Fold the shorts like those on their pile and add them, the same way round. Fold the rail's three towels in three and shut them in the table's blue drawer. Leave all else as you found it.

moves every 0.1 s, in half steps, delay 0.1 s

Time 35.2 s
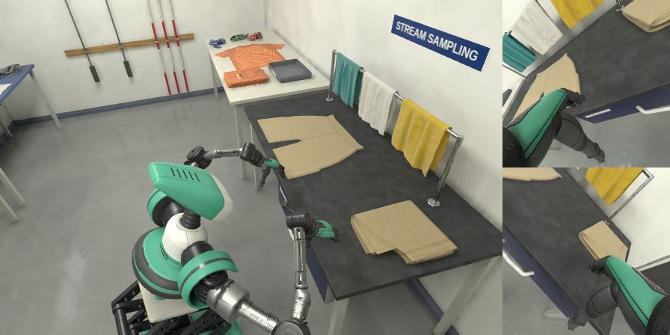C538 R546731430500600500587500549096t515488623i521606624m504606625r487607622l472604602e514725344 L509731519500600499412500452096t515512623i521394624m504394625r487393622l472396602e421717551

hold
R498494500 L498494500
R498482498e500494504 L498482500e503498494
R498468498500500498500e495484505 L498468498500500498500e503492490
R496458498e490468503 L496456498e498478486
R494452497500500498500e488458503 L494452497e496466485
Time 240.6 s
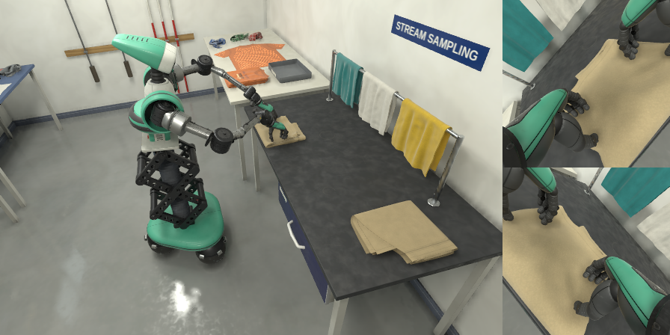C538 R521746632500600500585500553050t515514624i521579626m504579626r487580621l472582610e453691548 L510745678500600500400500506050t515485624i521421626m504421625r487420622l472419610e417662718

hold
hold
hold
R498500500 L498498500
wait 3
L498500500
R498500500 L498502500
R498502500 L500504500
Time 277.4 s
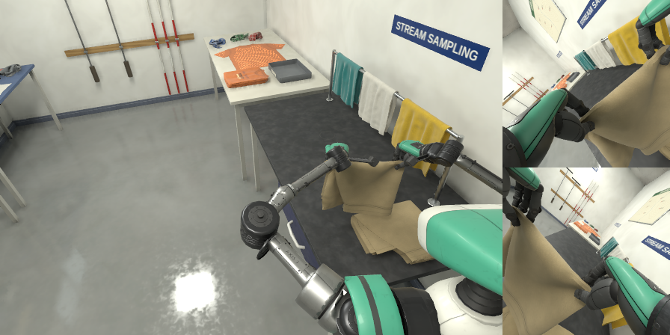C538 R621676471490594532472467590002t523534625i522552626m508548625r489544619l472585610e696671386 L571674471508594532476533409003t517463624i521445626m509446627r487452622l472451609e496643377

hold
hold
hold
hold
R507500493 L507500489
R516500484498498500500 L517500480498498500500
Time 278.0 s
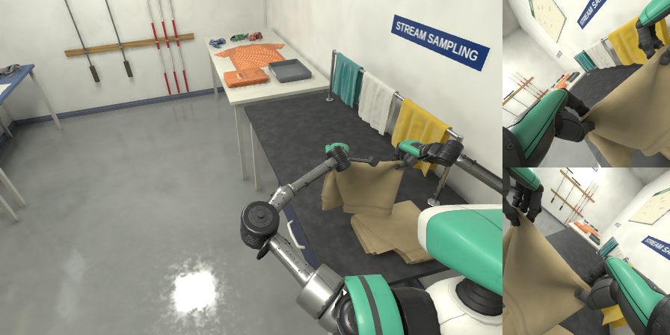C538 R621676471490594532472467590002t523534625i522552626m508548625r489544619l472585610e696671386 L571674471508594532476533409003t517463624i521445626m509446627r487452622l472451609e496643377

R523500479496496500500 L523500473498496500500
R527498475496496500500 L530498469496494500500
R529500473496496500500 L532500466496494500500
R532502472496496498500 L533500462496494500500
R534502470496496498500 L535502460496494500500
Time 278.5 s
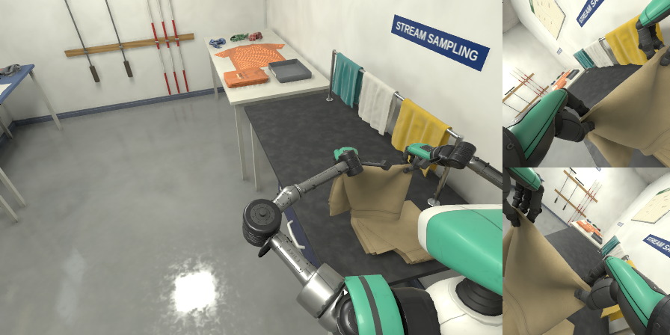C538 R627677465490595529469469590002t523534625i522552626m508548625r489544619l472585610e702672382 L578675463507595530480531407003t517463624i521445626m509446627r487452622l472451609e497642377

R536500466496494500500 L538500456496494500500
R539500464494494499500 L542502455494494501500e521482511
R541500463494494499500 L542502453494494501500e525478511
R541500463494494499500 L544502451494492499500
R541502463494494497500 L542502451494492499500
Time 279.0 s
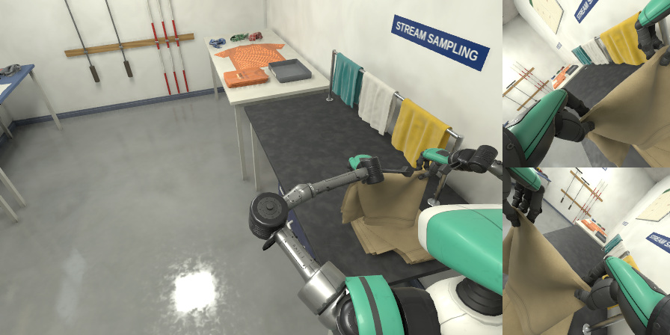C538 R637677456489596525464473589002t523534625i522552626m508548625r489544619l472585610e710671373 L588676452506596527485527405003t517463624i521445626m509446627r487452622l472451609e501638380

R541502463494494497500 L544502449494492499500
R543502461494494499500 L544502449494494499500
R543502461494494499500 L546502449494494499500
R543500463494494499500 L544502451494492501500e541476513
R541500463494496499500 L544502451496492502500
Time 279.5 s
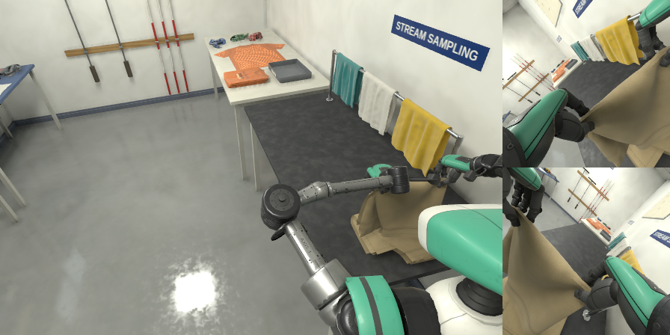C538 R648678446489597520459477589001t523533625i522552626m508548625r489544619l472585610e719668361 L599677438505597522492522403002t517463624i521445626m509446627r487452622l472451609e509635384

R541502463494496497500 L542502453496492500500
R539500464494494497500i496473486 L540502454494494499500
R536502466494494499500 L538502456494494499500
R534500470494496499500 L537500458496494500500
R534502472494496499500 L535500460496494500500
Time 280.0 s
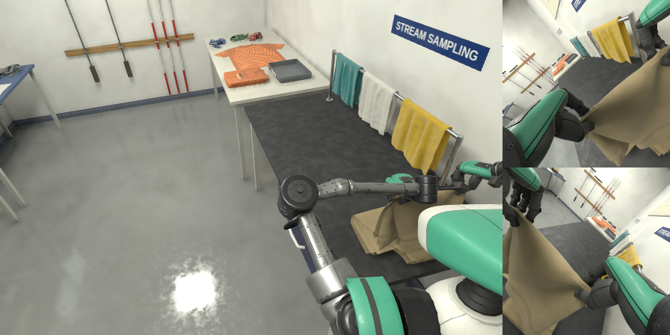C538 R658679437489598515455482588001t523533625i522552626m508548625r489544619l472585610e725664348 L610678426504598518498518402002t517463624i521445626m509446627r487452622l472451609e520631387

R529500473496496500500 L532500466496494500500
R527500475496496500500 L528502469496496500500
R523500479496496498500 L523502473496496500500e530488502
R518500482 L519500476
R509500489498498500500 L512498485498498500500
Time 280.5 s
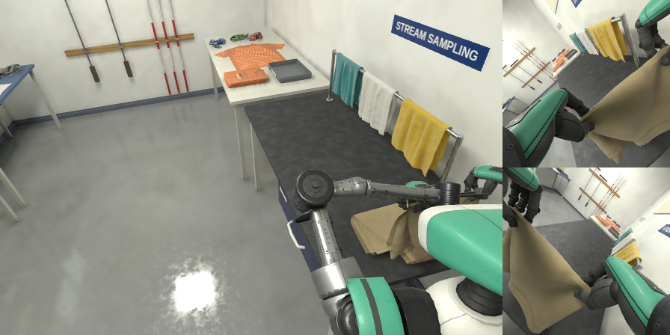C538 R666679431490599512452485587001t523533625i521552626m508548625r489544619l472585610e727659337 L617679418503599515503515401002t517463624i521445626m509446627r487452622l472451609e529629389

hold
R500498500
hold
hold
hold
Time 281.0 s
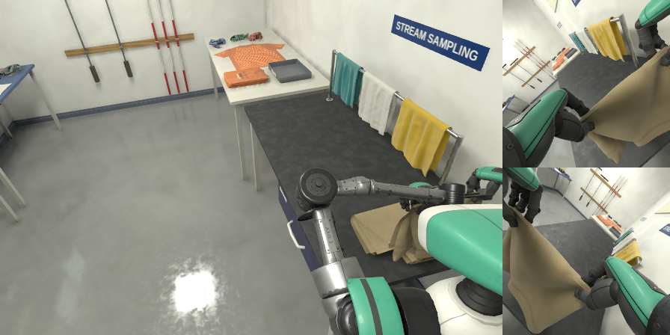C538 R666679430490599511452485586001t523533625i521552626m508548625r489544619l472585610e727658335 L618679417503599515503515401002t517463624i521445626m509446627r487452622l472451609e531628389

hold
hold
hold
hold
hold
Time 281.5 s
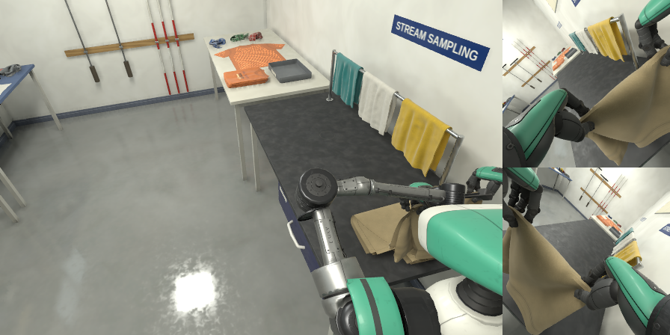C538 R666679430490599511452485586001t523533625i521552626m508548625r489544619l472585610e727658335 L618679417503599515503515401002t517463624i521445626m509446627r487452622l472451609e531628389

hold
hold
hold
hold
hold
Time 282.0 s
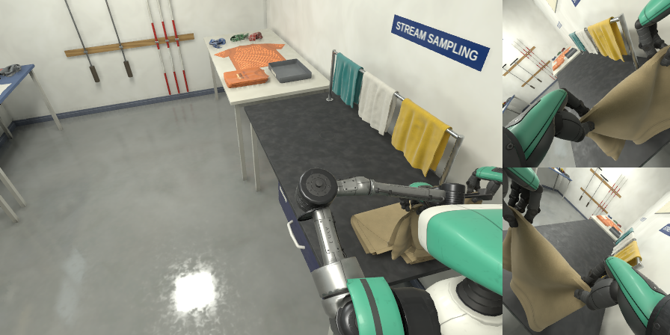C538 R666679430490599511452485586001t523533625i521552626m508548625r489544619l472585610e727658335 L618679417503599515503515401002t517463624i521445626m509446627r487452622l472451609e531628389

hold
hold
R500506500498500500500 L500506502498500500500
R500514502496500498500 L500514504496500500500
R501520506494500497500 L499522506496498500500
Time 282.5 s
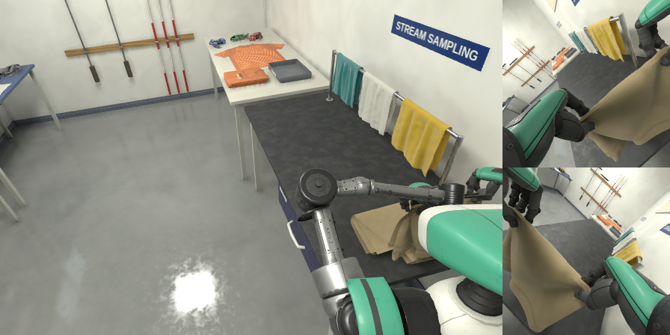C538 R666680430490599510452486587001t523533625i521552626m508548625r489544619l472585610e727658335 L618680417503599514503514401002t517463624i521445626m509446627r487452622l472451609e531628389

R501524508494500497500 L499522506494498499500
R499526506494502497500 L499524506494500499500
R499526506494502497500 L497526508494500499500
R497528508494502497500 L497528510494498497500
R497530510492500497500 L497530510492498497500
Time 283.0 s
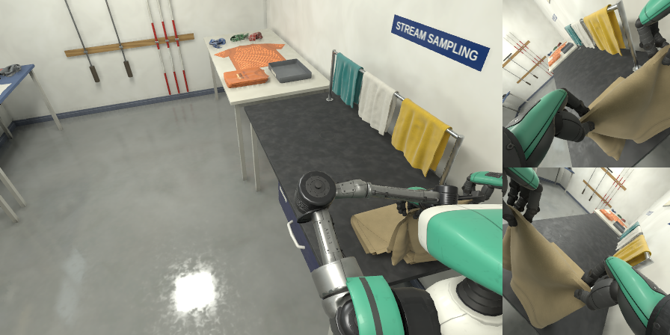C538 R667687432492600505452492588001t523533625i521552626m508548625r489544619l472585610e727660339 L618686418504600509504509400002t517463624i521445626m509446627r487452622l472451609e531632391

R497532510492500497500 L497534510490498499500
R497536510490502497500 L497536512490500499500
R499536512490502497500 L497536512490500497500
R496536514490502497500 L494536513490498497500e494514503
R494534517490502497500 L494536517492498497500e498514504
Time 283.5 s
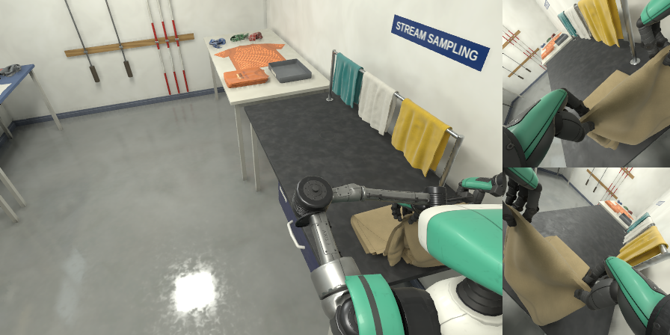C538 R666696434494600498453500588001t523533625i521552626m508548625r489544619l472585610e726664344 L618696421506600501505500400002t517463624i521445626m509446627r487452622l472451609e530638393

R493534521492500497500 L494532519492498497500
R493530525494500497500e488516531 L491530525492498497500
R490530529492502497500e485514537 L490532529492500499500
R490528533492502497500e481520542 L490530533494500499500
R490530535492500497500e479524542 L490530535494500497500
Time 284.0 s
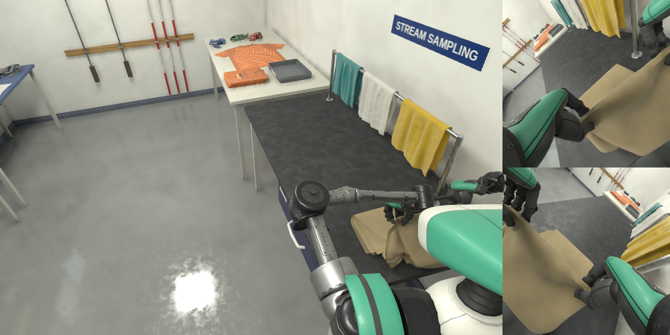C538 R664705441497599490454507589001t523533625i521552626m508547625r489544619l472585610e723669353 L616705427507600493506493400002t517463624i521445626m509446627r487452622l472451609e529643394

R490530535494500497500 L487528537492498497500
R490528535494500497500 L487530537492498497500
R490528535494502499500 L490530535494500497500
R490530535492502499500 L490530535494500497500
R492530535492502499500 L490528535492498497500
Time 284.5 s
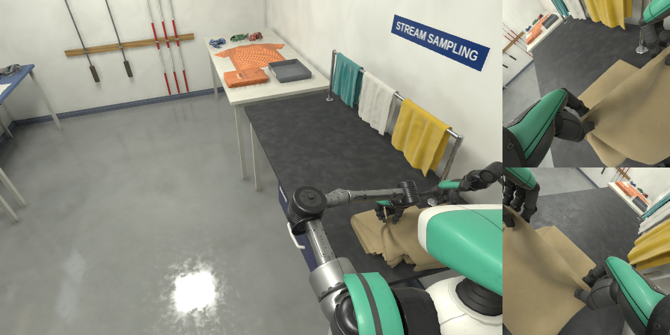C538 R661713450498599484455514588001t523533625i521552626m508547625r489544619l472585610e717675363 L613713437510599487506487401002t517463624i521445626m509446627r487452622l472451609e527649395

R492528535494502497500 L488528535492498497500
R490526535494502497500 L490526533494498497500
R490526535494500499500 L488528533494498497500
R490526533494500499500 L490526533494498497500
R490526533494502499500 L490526533494498497500
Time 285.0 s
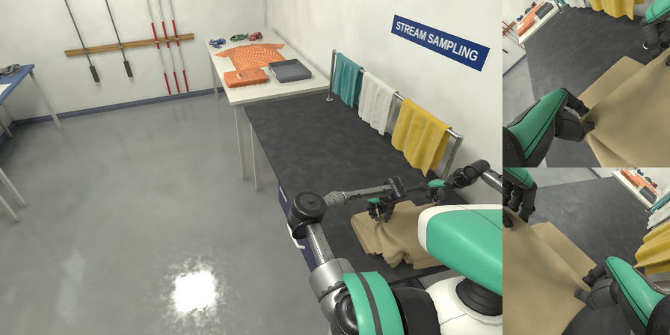C538 R659721459499597477456520587001t523533625i521552626m508547625r489544619l472585610e709679373 L610720445512597481507480402002t517463624i521445626m509446627r487452622l472451609e528654396

R490524533494502497500 L490524533494498497500e510512503
R492524531492502497500 L490524531494500497500
R492522529492500497500 L490522531494500497500
R490522529494500499500 L490522529492500497500
R490522529494500499500 L491522527492498497500
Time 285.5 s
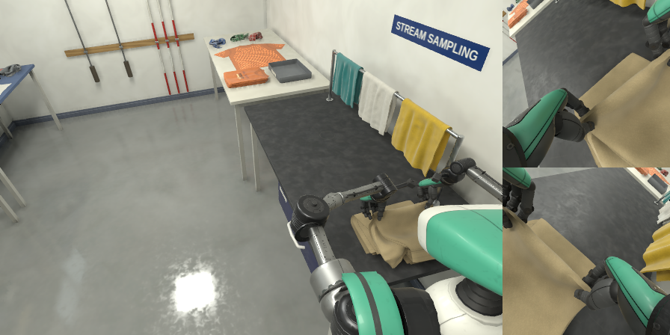C538 R657727467501596471457527586001t523533625i521552626m508547625r489544619l472585610e699681382 L608727454514596475508474404002t517463624i521445626m509446627r487452622l472451609e530659396

R493520527494500497500 L493520527494498497500
R493518525494500497500 L493518525494500499500
R493518523494502497500 L493516523494500499500
R493516521494502497500 L493516521494500497500
R494514519496500498500 L492514519496500498500
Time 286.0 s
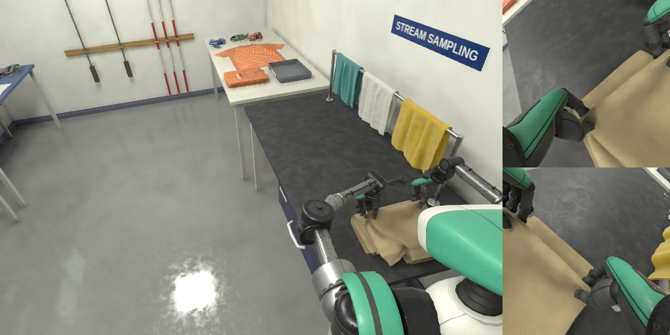C538 R655733474502594465458533585001t523533625i521552626m508547625r489544619l472585610e688680389 L607732460516594469507467406002t517463624i521445626m509446627r487452622l472451609e535664397

R494512517496500500500 L494512517496500500500
R496510516496500500500 L494512513
R497506510 L497506510
hold
L500498500
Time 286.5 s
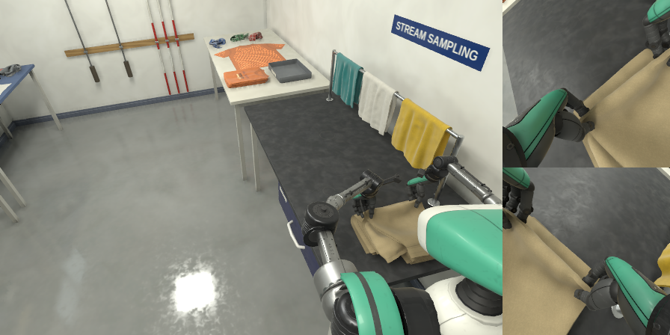C538 R654735477502592462458536583001t523533625i521552626m508547625r489544619l472585610e679679394 L606735464517593466507465407002t517463624i521445626m509446627r487452622l472451609e538667397

hold
hold
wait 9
R500500502 L498500504498500500500
R497502506 L497502506
R495504507498500498500 L497504508
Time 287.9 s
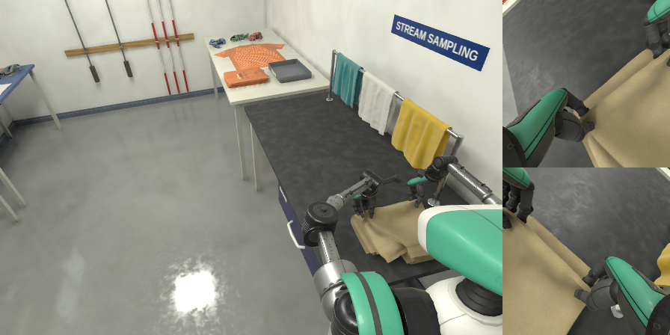C538 R654735477503593462458535584001t523533625i521552626m508547625r489544619l472585610e679679394 L605735464517593466507465407002t517463624i521445626m509446627r487452622l472451609e539667397

R495504509 L495504509498500498500
R495504511 L495504511
R494506513498500500500 L495504511498500500500
R494506515 L494504513498500500500
R495506511e429468518 L494506513
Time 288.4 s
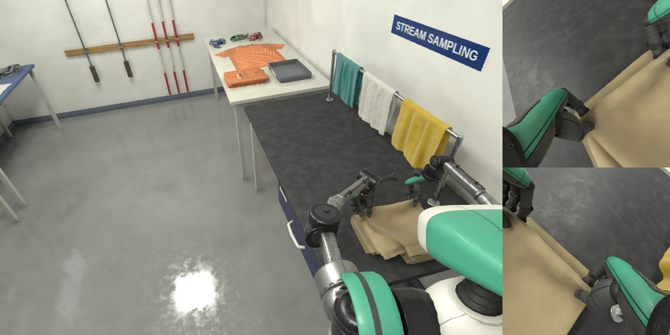C538 R653737480503592461458537583001t523533625i521552626m508547625r489544619l472585610e671676397 L604736466517592465507463407002t517463624i521445626m509446627r487452622l472451609e541668397

R495504505 L495506511
R498500502500500498500 L497504510498500500500
L497502506
R500500500
hold
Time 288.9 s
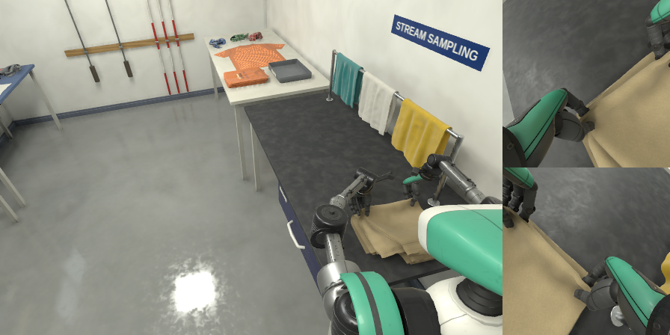C538 R652737481504592461458537583001t523533625i521552626m508547625r489544619l472585610e661672399 L604737469518591463507461408002t517463624i521445626m509446627r487452622l472451609e545670397

hold
hold
Rt498542478i497476488l500499500 Lt504461479i498525488m496515492
Rt496532486i498484493m497497497r499506501l500496500 Lt502471486i499517492m496510494r500496501l499496501
Rt494511495i500502499m497508499r499511501l499492501 Lt499493496i500500497m496497498r500489501l499490501
Rt492495499i500514499m498516500r499522503l500487499 Lt498509500i499487500m497489498r499480501l500484500
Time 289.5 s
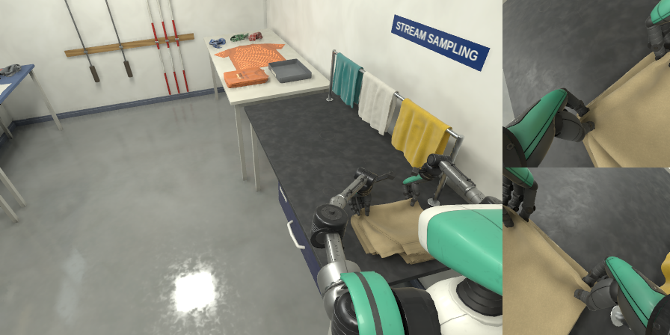C538 R652738481504592460458538583002t523533625i521552626m507548625r488545619l472583610e660671399 L603737469518591463507462408003t517463624i522445626m508446627r487451622l472450609e545669397

Rt492491500m499514500r500517501 Lt497511500i497487499m497487498r501486499l501484499
Rt493489501i499513498m499514500r500512501l501494499 L500500500t498513501i498490499m498489499r501492499
Rt497494501i499506500m499507501 Lt499506501i499496500m499496500r501497499
Rt500499500i500502500m500502500 Lt500501500i500500501
Ri500498501m500499500 Li500502500
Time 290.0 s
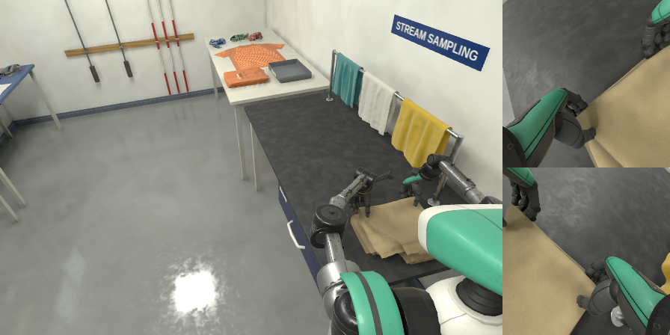C538 R652738481504592460458538583029t514525624i521569625m504569625r487567622l473570609e660672399 L603737469518591463507462408029t515475624i521431625m504431625r488433622l472431609e545669397

Lm500501500
Rt501502500i500501500r500498500l500498500
Rt501506499i500499499m500499500r500496500l500495500
Rt501510498i500497499m500498500
Rt501508498
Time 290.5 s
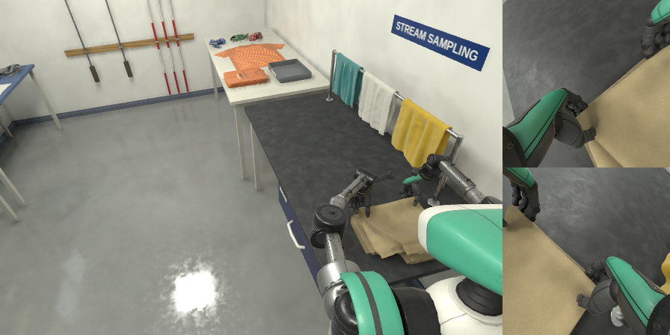C538 R652738481504592460458538583023t515529624i521568625m504567625r487565622l472567609e660672399 L603737469518591463507462408027t515474624i521433625m504432625r488432622l472430609e545669397

Rt500504500r500498500
Rt500499501l500499500
R500498502r500498500l500498500 L500496504502500500500
R498496504502500500500t500498500m500499500 L497490510506500501500
R498496504502500502500t500498500r500498500 L497490512506500501500
Rl500499500
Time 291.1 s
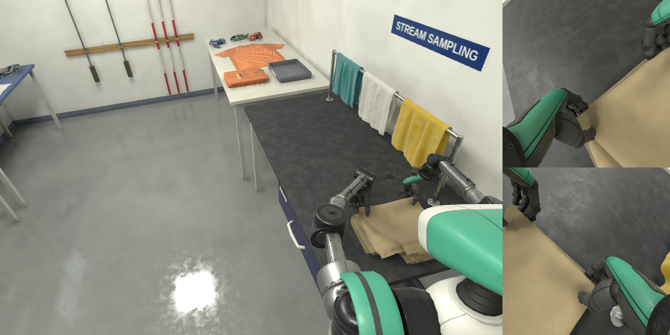C538 R652737482504592461459537583017t516533623i521565625m504566625r487562622l472564609e660671399 L603737470517592465507463407027t515474624i521433625m504432625r488432622l472430609e545669397

Rt500498500i500501500
hold
Rt500499501i500501501 Lt500501500i500498500m500498500r500499500l500498500
R500498502502500500500t500499501m500501501r500502500l500501500e516508498 L498498500502498500500t500504500i500496500m500496500r500496500l500496500
R499498506504500500500t500496501i500502501m500503501r500506500l500506500e533518492 L498498502506498501500
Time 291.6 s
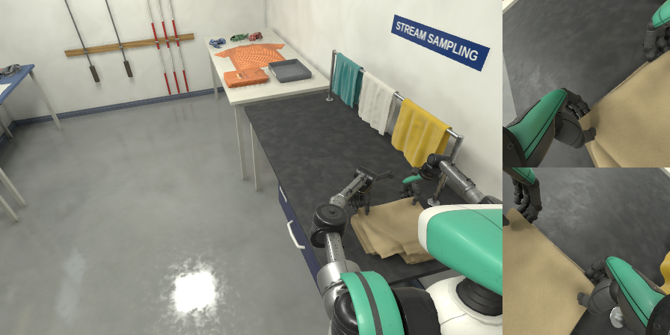C538 R652737482503592461458536583020t515530624i521567625m504565625r487561622l472563609e660671399 L603736471517592466507464407028t515475624i521432625m504431625r488431622l472429609e545669397

R499498508506502503500t500493500i500504500m500505500r500510500l500510500e537520490 L498498504508498501500
R497496508507502505500t500493500i500504500m500505500r500509500l500509500e533516492 L497498506508500501500
R497494512509502505500e526510489 L497496508510500501500
R497496512511502505500e523510493 L497496508510498501500
R496496514511502505500 L495498509512498501500
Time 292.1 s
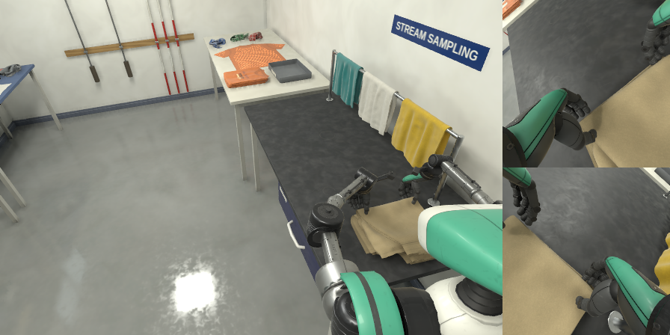C538 R651737485500595468458529586033t515523624i521571626m504571626r487572622l472573609e668675398 L602736473517595473508472404034t515478624i521429625m504429625r488428622l472427609e542668397

R498496516513502506500 L496496514514498502500
R496498516513502506500 L494498515514498502500
R496496518513502506500 L496496516516498502500e494488501
R494494519515502506500 L494494517516496502500
R496494520517502506500 L494492515516496502500
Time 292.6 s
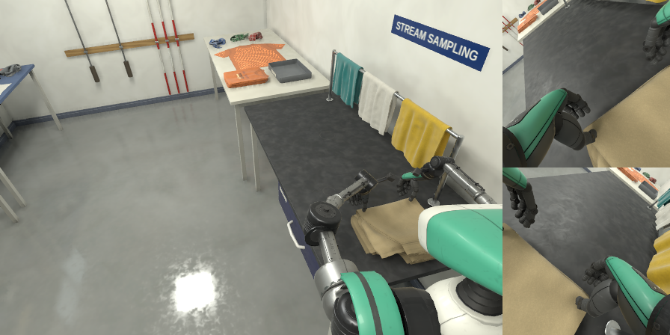C538 R650736490495598479459517589033t515523624i521571626m504571626r487572622l472573609e672677396 L601735477516598486511484402034t515478624i521429625m504429625r488428622l472427609e539667397

R498490516517502508500 L494488515518498502500
R496480514515502508500 L496482516518498502500
R497472510515504508500 L497472512518498502500
R497462508515502506500 L497462508518498502500
R502458504515502506500 L497456506516498502500
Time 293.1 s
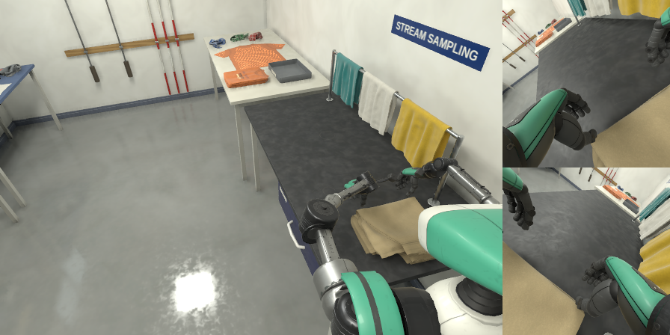C538 R648731494488599493460501592033t515523624i521571626m504571626r487572622l472573609e678680393 L600731482514599502513500401034t515478624i521429625m504429625r488428622l472427609e537664397

R500458498511502505500 L500458500512498501500
R503460492509502505500 L503460494508498501500
R504458486508500503500 L503462488506498501500e488472499
R507460479506500503500e543494481 L504460484506500501500
R507460475504502502500 L505460478506500503500
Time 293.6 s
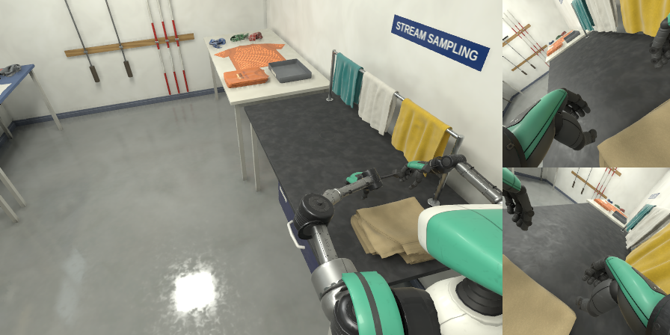C538 R649721493484599503461491592033t515523624i521571626m504571626r487572622l472573609e687681389 L600720481513599511515509402034t515478624i521429625m504429625r488428622l472427609e533658397

R508460471504502502500 L507460475506500501500
R508462469504500502500 L507464473504500500500
R510464467504500502500 L507468473504500500500
R510466467504500502500 L507468473504498500500
R508470469504500502500 L507472473504498500500
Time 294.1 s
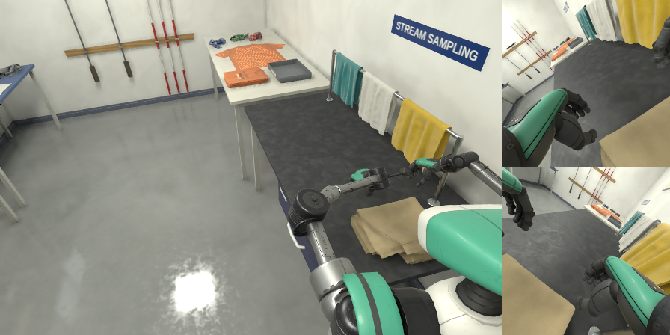C538 R651711485483598507462486592033t515523624i521571626m504571626r487572622l472573609e698680383 L601711475512598516515514402034t515478624i521429625m504429625r488428622l472427609e529652395

R507474473 L509474475
R504482480 L504482482
L501492492500500500500
R500498498500500500500 L500498500
hold
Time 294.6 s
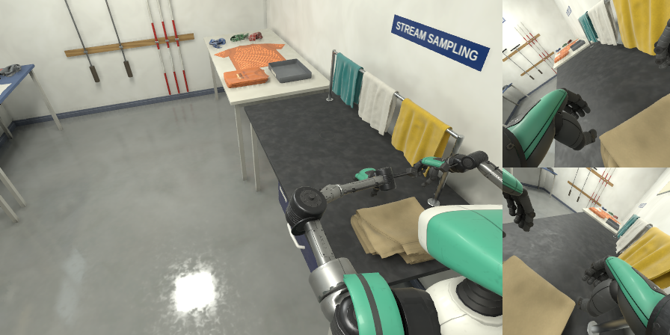C538 R652706480482598509463485591033t515523624i521571626m504571626r487572622l472573609e704679378 L603706470512598518515516403034t515478624i521429625m504429625r488428622l472427609e527649395

hold
hold
B499501499
B491505494
B479512485
B466520476
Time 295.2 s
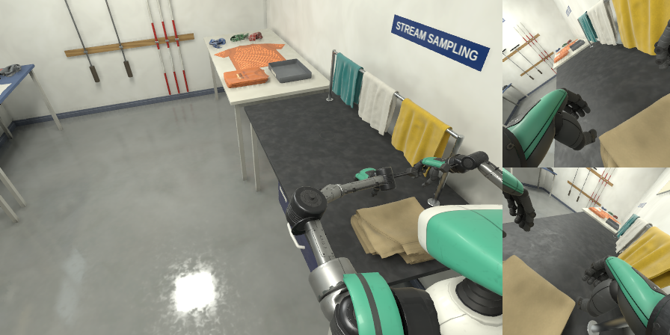C538 R653707480482598509463485592033t515523624i521571626m504571626r487572622l472573609e703679376 L603707470512598517515515402034t515478624i521429625m504429625r488428622l472427609e527649394

B458525470
B455526468
B458525470
B466520476
B479513485
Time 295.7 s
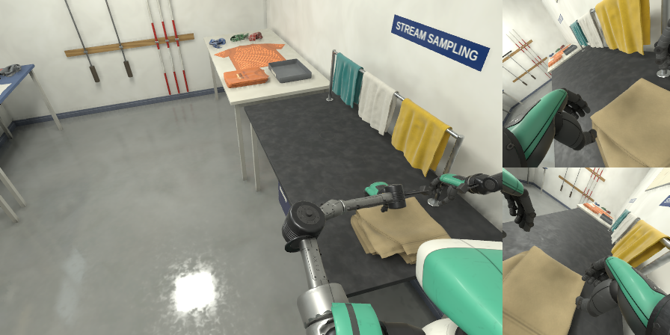C538 R657705451483598512473484595033t515523624i521571626m504571626r487572622l472573609e697679345 L606705447514598517505516401034t515478624i521429625m504429625r488428622l472427609e523649380

B492506493
B498506493
B498511487
B496520478
B495528470
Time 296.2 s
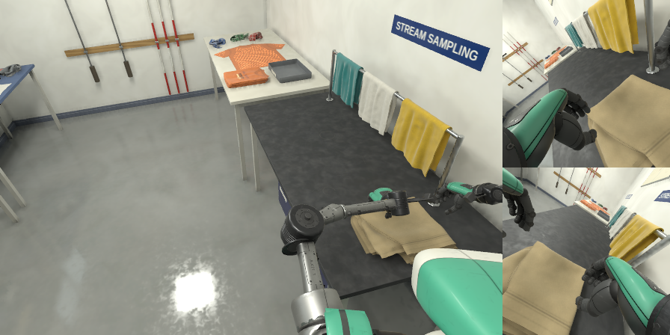C538 R659707445483598511477485596033t515523624i521571626m504571626r487572622l472573609e694679335 L609707442514598515500515401034t515478624i521429625m504429625r488428622l472427609e521649378

B494535463
B494540456
B494546449
B493551443
B492556439
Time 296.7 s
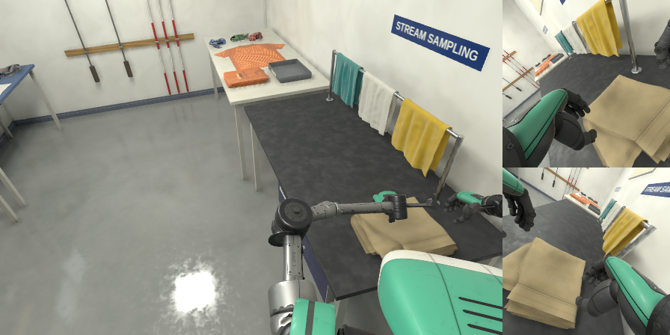C538 R661706431485598514491484598033t515523624i521571626m504571626r487572622l472573609e680679318 L611706436516598514486516402034t515478624i521429625m504429625r488428622l472427609e516649386

B492559436
B492562433
B492563431
B492564430
B492564431
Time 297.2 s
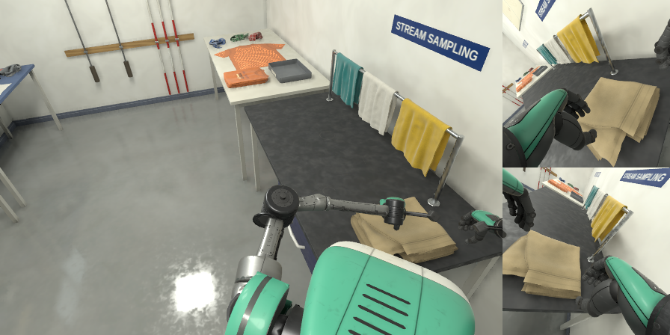C538 R661706410489598517514484598033t515523624i521571626m504571626r487572622l472573609e653679296 L613706427519598509464516408034t515478624i521429625m504429625r488428622l472427609e509649400

B491562432
B492560435
B492556438
B493552443
L502502500 B493547448
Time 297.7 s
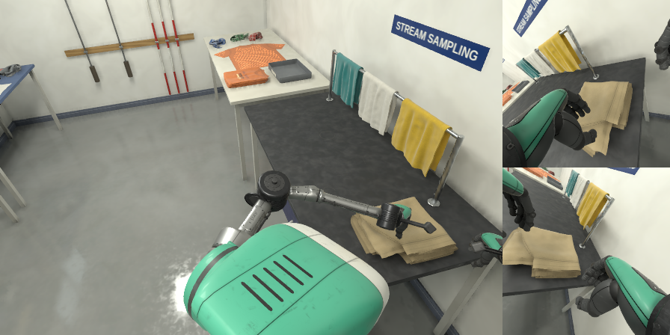C538 R655706389493598519537484592033t515523624i521571626m504571626r487572622l472573609e621679280 L613706417521598505443516419034t515478624i521429625m504429625r488428622l472427609e506649415

B494542454
B494536461
B495529469
B496521477
B498513485
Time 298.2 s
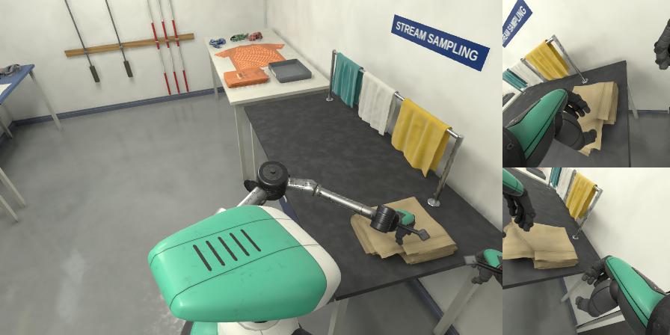C538 R649706377497598520551484585033t515523624i521571626m504571626r487572622l472573609e598679274 L612706411521598501431516429034t515478624i521429625m504429625r488428622l472427609e506649426

B499506493
B500504497
B502508498
B505515495
B507522493
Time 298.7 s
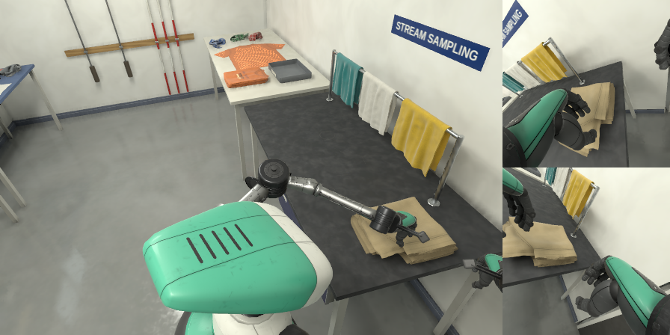C538 R649706374497598521554484583033t515523624i521571626m504571626r487572622l472573609e594679274 L612706409521598501429516432034t515478624i521429625m504429625r488428622l472427609e506649429

B509528491
B511534489
B513540486
B514545484
B516550482
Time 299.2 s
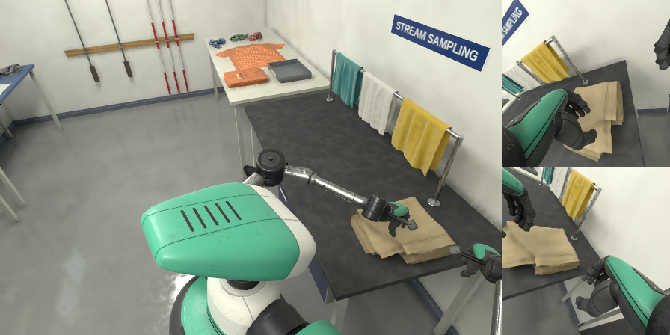C538 R645706384498598520557484581033t515523624i521571626m504571626r487572622l472573609e587679286 L610706420521598500426516434034t515478624i521429625m504429625r488428622l472427609e505649443

B517555481
B519560479
B520563478
B522566477
B522569476
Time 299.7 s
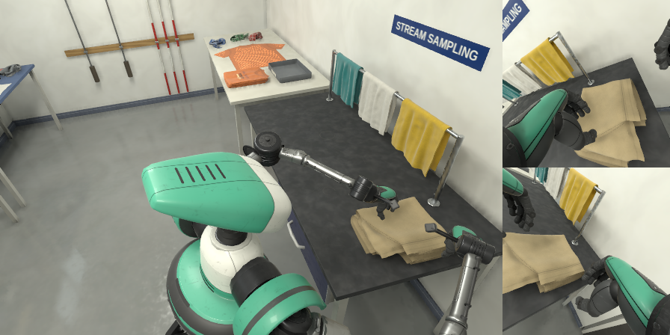C538 R639706402499598521562484577033t515523624i521571626m504571626r487572622l472573609e574679308 L607706440521598498422516440034t515478624i521429625m504429625r488428622l472427609e504649471

B523571475
B523572475
B524572475
B523572475
B523571475
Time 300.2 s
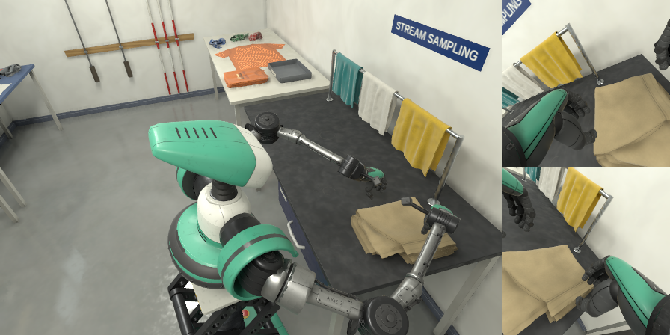C538 R634706425501598520569484571033t515523624i521571626m504571626r487572622l472573609e561679336 L605706466521598496417516447034t515478624i521429625m504429625r488428622l472427609e506649505

B523570476
B523568476
B521566477
B520563478
B519559480
